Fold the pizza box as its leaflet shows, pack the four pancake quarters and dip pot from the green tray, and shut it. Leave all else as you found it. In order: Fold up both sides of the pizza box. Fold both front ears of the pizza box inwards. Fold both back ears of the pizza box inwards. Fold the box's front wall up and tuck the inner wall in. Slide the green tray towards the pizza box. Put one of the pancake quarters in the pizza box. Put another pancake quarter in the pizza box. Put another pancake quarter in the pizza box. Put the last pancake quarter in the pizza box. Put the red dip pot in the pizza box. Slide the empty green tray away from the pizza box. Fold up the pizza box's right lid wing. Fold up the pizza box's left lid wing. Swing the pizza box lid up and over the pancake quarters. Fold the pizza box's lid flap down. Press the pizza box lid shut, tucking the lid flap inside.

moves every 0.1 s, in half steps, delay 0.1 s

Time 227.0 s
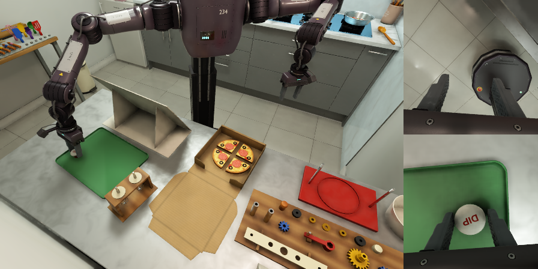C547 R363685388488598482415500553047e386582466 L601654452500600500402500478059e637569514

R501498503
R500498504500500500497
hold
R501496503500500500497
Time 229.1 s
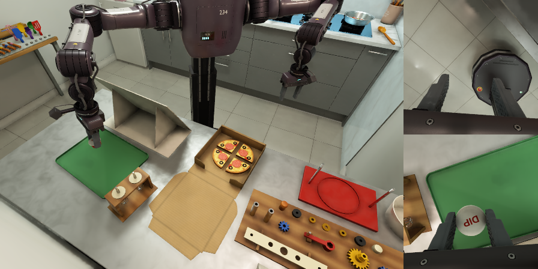C547 R406646371486598486431500572040e396570451 L601654452500600500402500478059e637569514

R616482488500518500500e570460445
R618490494500518500500e572468451
R618498498500520500500e578472453
R618506504501520498500e581478456
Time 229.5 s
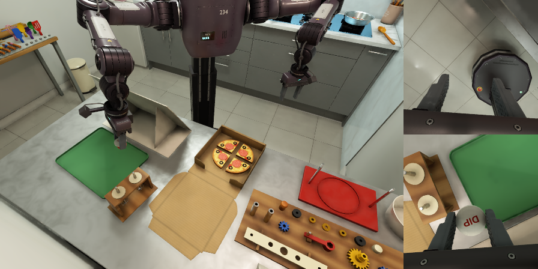C547 R432642368483598488441500581040e410560440 L601654452500600501402500478059e637569514

R618514511501518498500e580488460
R616520516500518500500e581500462
R612526519498518499500e579508466
R611534523498518499500e584508470
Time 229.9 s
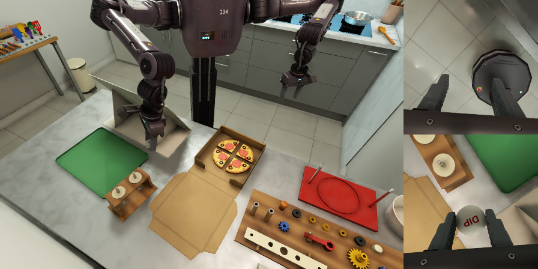C547 R458645369482598491454500589040e427557432 L601654452500600500402500478059e637569514

R609538529500518500500e589512474
R605542534500518500500
R600548536500516500500
R597552537498516499500
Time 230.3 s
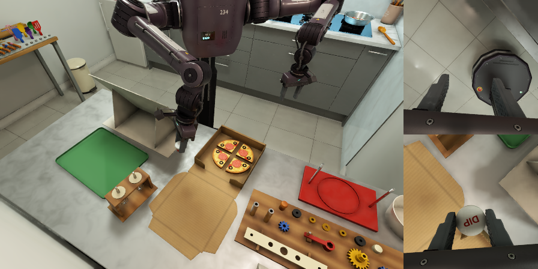C547 R483654375480598493466500594040e445560426 L601654452500600500402500478059e637569514

R596556541498514499500
R588552540500514500500
R552532526
hold
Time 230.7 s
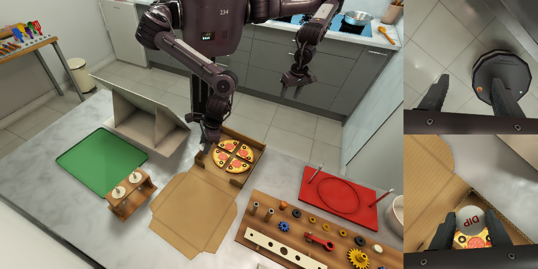C547 R504666383479598495478500597040e462569424 L601654452500600500402500478059e637569514

hold
hold
R497498501
hold
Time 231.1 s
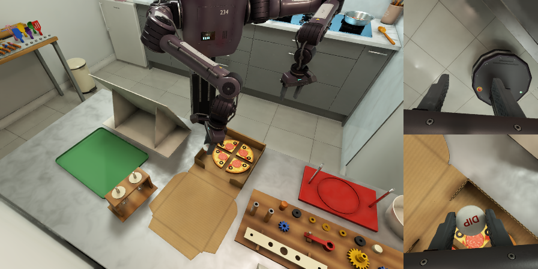C547 R506667384479598495478500598040e463570424 L601654452500600500402500478059e637569514

R499520502
R497556501e520532499
R494572500e520540499
R494562500e517540500
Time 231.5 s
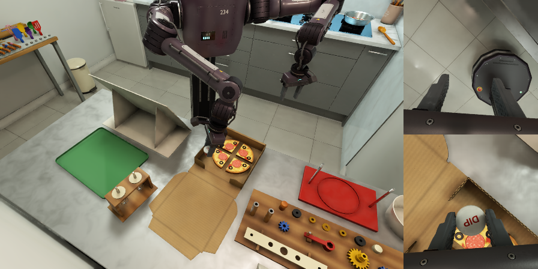C547 R507673384479598496478500598040e465573424 L601654452500600500402500478059e637569514

R496544500e515530499
R499526502
R497514503498502499508
hold
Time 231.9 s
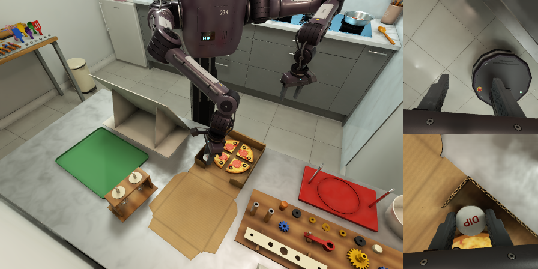C547 R506684384479598496478500598040e467579424 L601654452500600500402500478059e637569514

R497500501
hold
hold
hold
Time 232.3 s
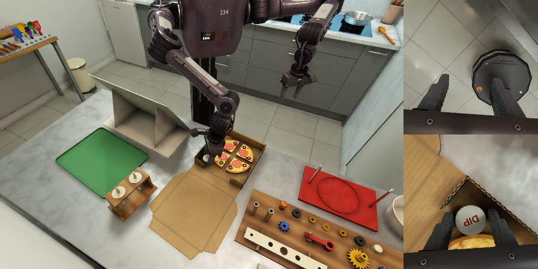C547 R506685384479598495479501598048e467580424 L601654452500600500402500478059e637569514

hold
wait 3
R493498502
hold
R495500502
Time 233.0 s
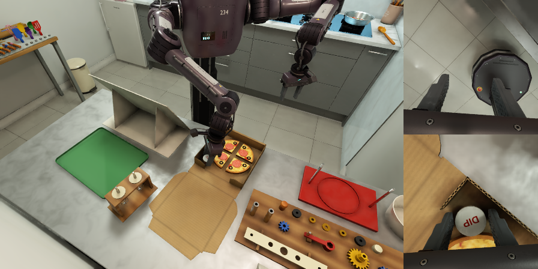C547 R506685383479598495479501598048e467580424 L601654452500600500402500478059e637569514

hold
hold
R497446503
R489402500501500498476
R460410487500510496500
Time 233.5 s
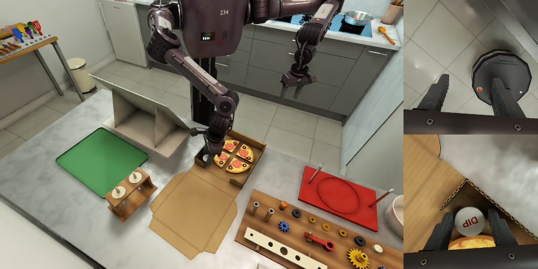C547 R506681384479598495479500598048e465577424 L601654452500600501402500478059e637569514

R425446473498520495500
R401476469497528492500
R387496472497532490500e410494506
R382502483498534489500e405498513
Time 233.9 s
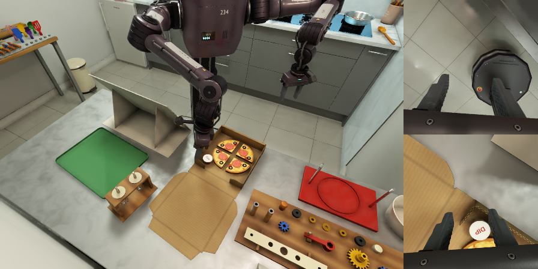C547 R492667379483598496492503600042e450570423 L601654452500600500402500478059e637569514

R384502496498536489500e400502522
R384502513498536489500
R386502525499536491500
R389502539499536491500
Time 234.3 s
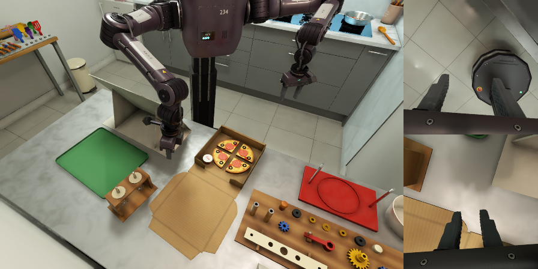C547 R466668377491600498519504598024e426569429 L601654452500600500402500478059e637569514

R393504551500534489500
R399506562502532490500
R411512565503530493500e425510568
R442538546501520496500
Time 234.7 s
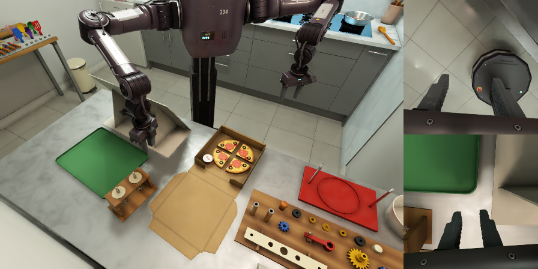C547 R443669387498600500544501590024e403572443 L601654452500600500402500478059e637569514

R476562523501510498500
R493546508
R499516502
hold
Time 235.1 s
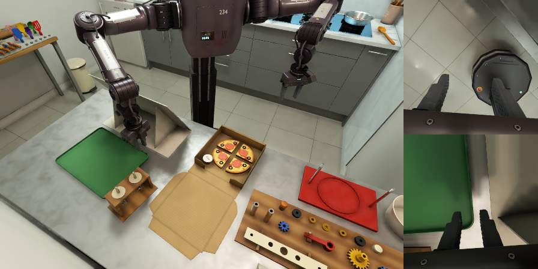C547 R435679394501600501553499585024e398576448 L601654452500600500402500478059e637569513

R500496504
hold
hold
R502498501
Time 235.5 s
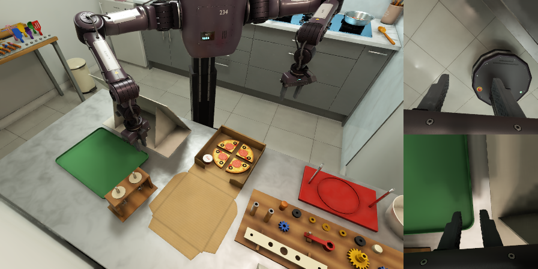C547 R435679394500600500553499585024e397576448 L601654452500600500402500478059e637569514

R504498501
hold
hold
hold
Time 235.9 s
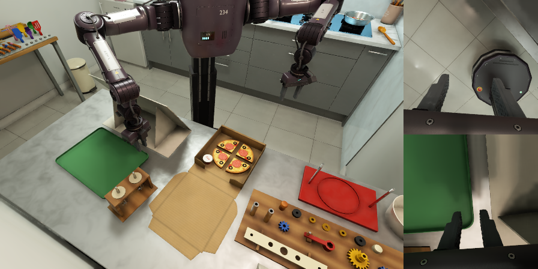C547 R435679394500600500553499585024e398576448 L601654452500600501402500478059e637569514

R500518504500500500497
R500536504499500502500
R500538504
R501530503
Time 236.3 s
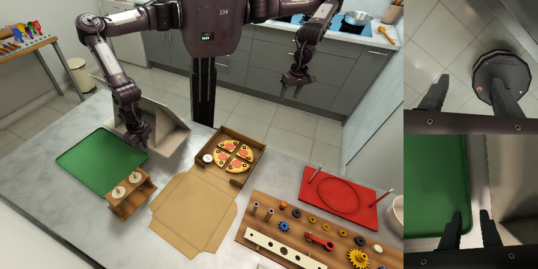C547 R435684394500600501553500585024e399577447 L601654452500600500402500478059e637569514

R499516502498500499495
hold
hold
R501498503500500500495
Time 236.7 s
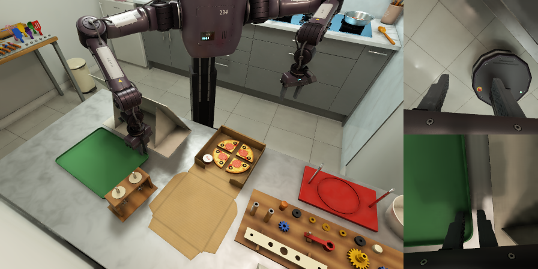C547 R435687394500600500553500585017e399579446 L601654452500600500402500478059e637569514

hold
R502498501500500500497
hold
R499498502500500500497
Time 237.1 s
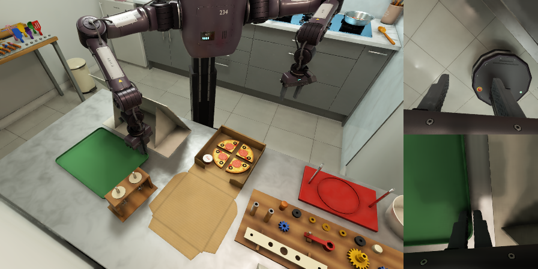C547 R435687394500600500553500585007e399579446 L601654452500600500402500478059e637569514

hold
hold
hold
R499498502500500500497
hold
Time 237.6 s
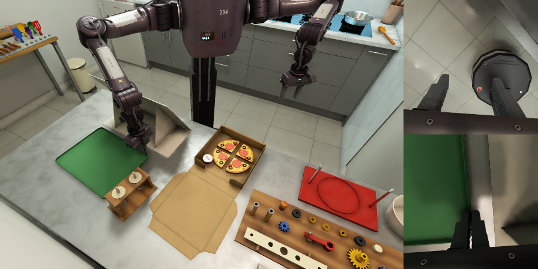C547 R435687394500600500553500585003e399579446 L601654452500600500402500478059e637569514

R491498501
R482498497500500500505
R469498490
R458498486
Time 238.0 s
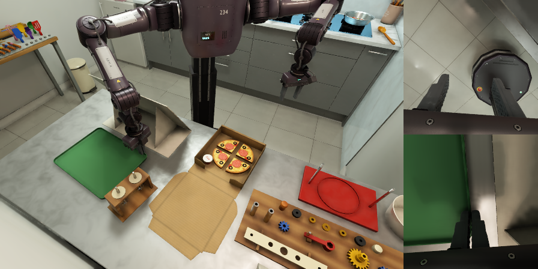C547 R433687393500600500553500585003e399579447 L601654452500600500402500478059e637569514

R448498484
R444498483
R443498482
R443498482
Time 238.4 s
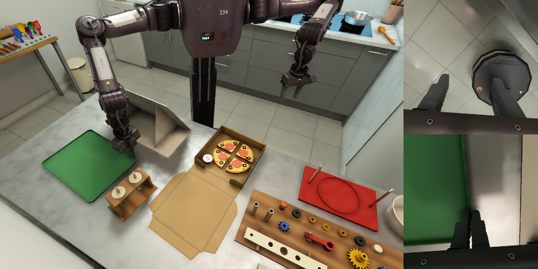C547 R422687389500600500553500585003e397579448 L601654452500600500402500478059e637569514

R446498484
R452498486
R463498490
R471498493
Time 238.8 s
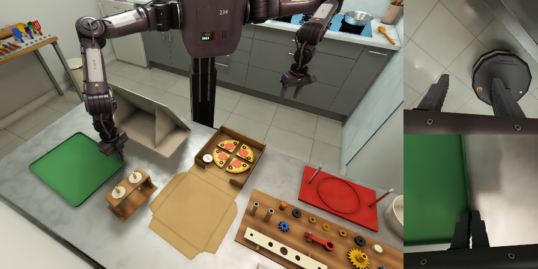C547 R411687385500600500553500585003e397580449 L601654452500600500402500478059e637569514

R481498495
R488498498500500500515
hold
hold
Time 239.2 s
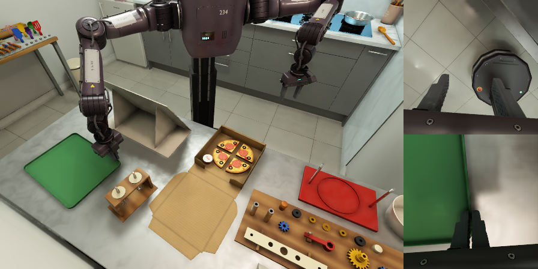C547 R407687384500600500553500585003e397580448 L601654452500600500402500478059e637569514

hold
hold
hold
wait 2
R501448503 L500500500500500500503
